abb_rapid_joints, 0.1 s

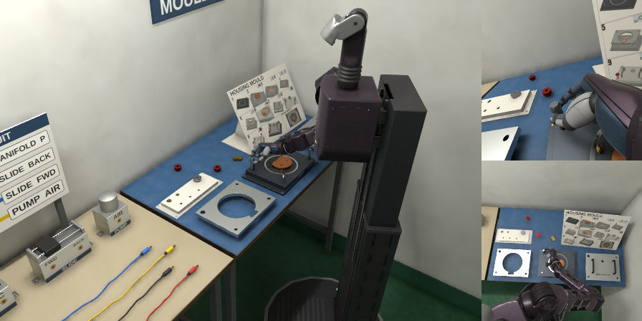R joints -44 41 -3 121 -40 -26 146, 334 -264 76, 65 51 -57, 63 -78 2, 6, tips 13 26 104, 13 52 106, 6 38 53, -9 36 47, -18 35 43. Torso joints 772. Base. Camera 238 1174 1070, 8 -82 -57, -100 -10 0
MoveAbsJ [-43.7,41.1,-2.6,121.4,-40.4,-25.8,145.5], vmax, fine, tool0;
g_MoveTo 6.1;
Set_thumb [13.2,26.3,104.5];
Set_index [12.8,52.1,105.6];
Set_middle [5.8,37.7,52.6];
Set_ring [-8.9,35.7,46.9];
Set_little [-18.3,34.9,42.7];
Set_torso [772.2];
Set_base [0.0,0.0,0.0];

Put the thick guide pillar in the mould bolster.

MoveAbsJ [-42.8,39.6,-2.9,119.6,-41.5,-24.4,145.5], vmax, fine, tool0;
g_MoveTo 0.0;
Set_thumb [13.8,34.2,102.2];
Set_index [13.8,43.4,103.1];
Set_middle [5.8,37.8,52.6];
Set_ring [-9.0,35.9,46.6];
Set_little [-17.9,34.9,42.8];
Set_base [0.1,-0.1,0.0];
